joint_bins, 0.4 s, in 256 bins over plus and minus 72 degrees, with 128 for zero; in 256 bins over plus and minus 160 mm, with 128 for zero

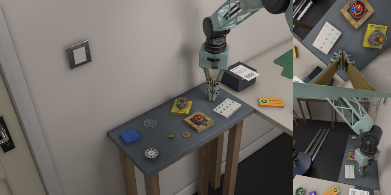R joints 18 63 68 0 49 35, 969 -300 27, 0 0 -100, 80 61 0, 2. Torso joints 161. Camera 70 636 990, 67 -43 -60, -58 -81 -7

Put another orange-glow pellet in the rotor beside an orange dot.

128 128 128 128 128 128 16 128
